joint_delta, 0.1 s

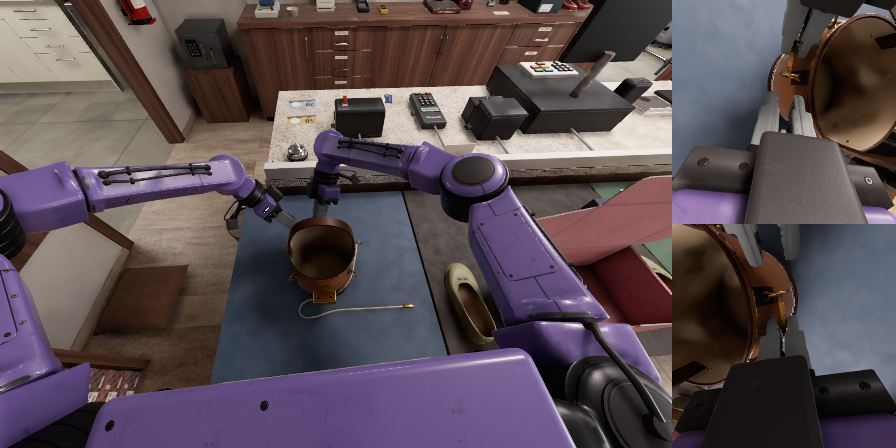R joints 93 7 66 57 -20 -95 -42, 526 4 963, -37 23 -90, 89 38 -27, 8. L joints 112 36 48 96 -23 -51 -22, 506 82 989, -7 -54 -84, -87 -38 32, 15. Torso joints 827. Base. Head -6 56. Camera 120 -6 1531, 56 -6 -83, -10 -99 0

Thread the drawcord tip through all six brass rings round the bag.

R494466498465523472514492 L478482502490496521494500 B500500500 E500499
